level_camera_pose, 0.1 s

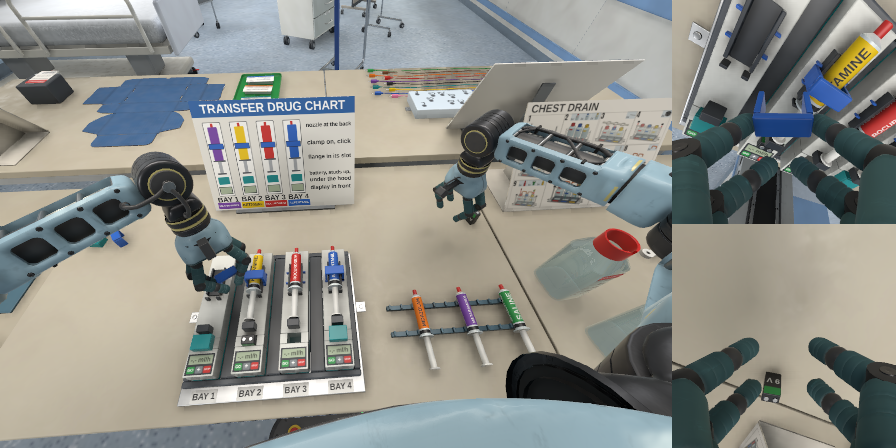R 300 500 440, 10 99 6, -55 0 83, 36, tips 19 -26 131, 19 26 131, -19 27 131, -19 -27 131. L -208 466 225, 18 95 -24, 80 0 60, 37, tips 19 26 131, 19 -27 132, -19 -12 128, -19 13 128. Base. Camera 610, 0 79 61, 100 0 0
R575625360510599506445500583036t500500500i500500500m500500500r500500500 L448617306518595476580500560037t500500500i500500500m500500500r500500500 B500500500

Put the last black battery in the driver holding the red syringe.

R593626367513599505461500592036m500501500r500500499 L459616309513595473591499541022t500490498i500516496
